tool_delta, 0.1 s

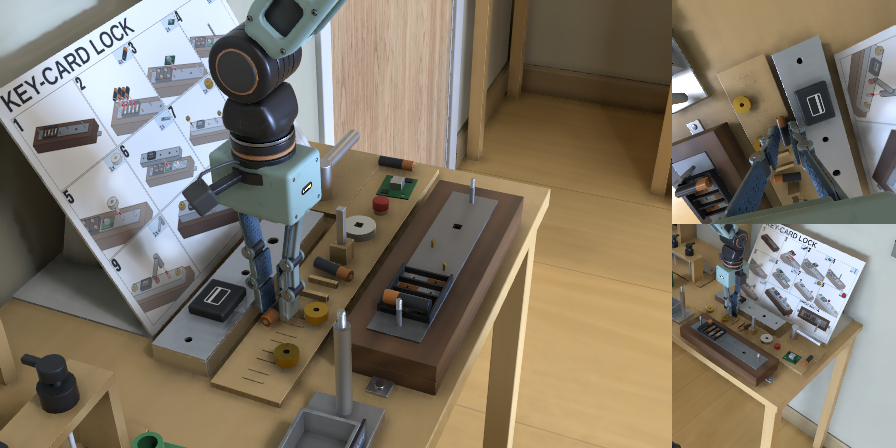R -83 635 793, 0 100 0, -87 0 50, 18. Base. Camera 668, -2 56 83, 100 3 0

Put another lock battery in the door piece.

R500500500500500500492 B500500500
